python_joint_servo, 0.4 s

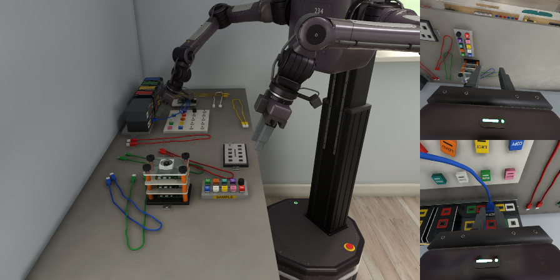R joints 76 64 -103 89 -42 -31 135, 579 -423 71, 48 -26 -84, 47 88 0, 20. L joints 93 66 -88 101 -73 -1 97, 556 293 248, 33 -17 -93, 47 88 1, 40. Torso joints 781. Base. Camera 989 882 640, -40 -79 -47, -88 47 -3
right.servo_j([1.327, 1.116, -1.793, 1.554, -0.732, -0.544, 2.361])
right.gripper.move(0.020)
left.servo_j([1.622, 1.146, -1.530, 1.756, -1.267, -0.018, 1.691])
left.gripper.move(0.040)
torso.move(0.781)
base.move(0.000, 0.000, 0.000)

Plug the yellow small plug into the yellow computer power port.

right.servo_j([1.474, 1.284, -1.705, 1.661, -1.009, -0.228, 2.028])
right.gripper.move(0.024)
left.servo_j([1.622, 1.144, -1.530, 1.752, -1.266, -0.018, 1.689])
